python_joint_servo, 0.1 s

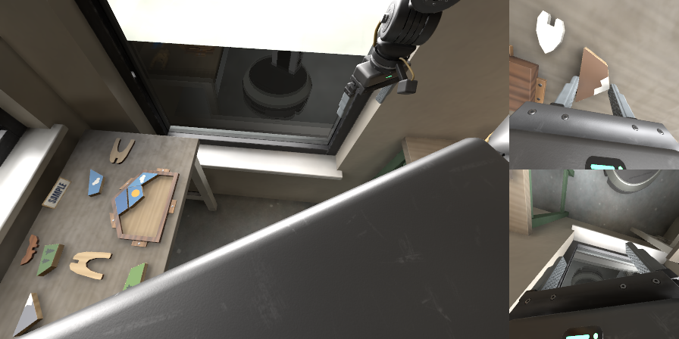R joints -39 123 21 125 -57 8 144, 390 -450 327, 0 0 -100, 0 100 0, 110. L joints 21 83 -104 116 -8 -32 -15, 109 495 28, 1 0 -100, 94 -35 1, 55. Torso joints 851. Base. Camera 109 -26 777, 43 -19 -88, -40 -92 0
right.servo_j([-0.685, 2.142, 0.359, 2.176, -0.998, 0.138, 2.512])
right.gripper.move(0.110)
left.servo_j([0.367, 1.454, -1.821, 2.016, -0.132, -0.550, -0.260])
left.gripper.move(0.055)
torso.move(0.851)
base.move(0.000, 0.000, 0.000)

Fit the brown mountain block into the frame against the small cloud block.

right.servo_j([-0.685, 2.140, 0.358, 2.176, -0.998, 0.137, 2.510])
left.servo_j([0.374, 1.486, -1.813, 2.056, -0.149, -0.559, -0.259])
left.gripper.move(0.046)
